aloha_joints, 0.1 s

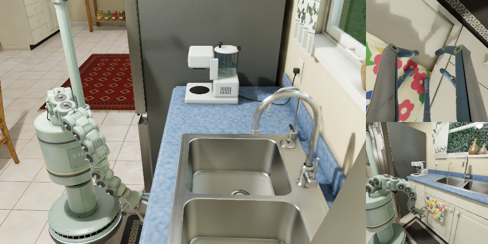R joints 19 35 -14 23 -25 -20 -87, 528 194 463, 56 54 -63, -51 82 24, 77, tips 0 -45 191, 43 -14 191, 26 36 191, -26 36 191, -43 -14 191. Torso joints 10. Camera 1551 -505 1707, -66 56 -49, 66 75 -2
[0.329, 0.603, -0.252, 0.400, -0.435, -0.346, -1.517, 0.42, 0.000, -0.045, 0.191, 0.043, -0.014, 0.191, 0.026, 0.036, 0.191, -0.026, 0.036, 0.191, -0.043, -0.014, 0.191, 0.010]

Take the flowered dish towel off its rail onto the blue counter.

[0.268, 0.605, -0.265, 0.391, -0.321, -0.344, -1.492, 0.43, 0.000, -0.045, 0.191, 0.043, -0.013, 0.191, 0.027, 0.037, 0.191, -0.027, 0.037, 0.191, -0.043, -0.014, 0.191, 0.010]
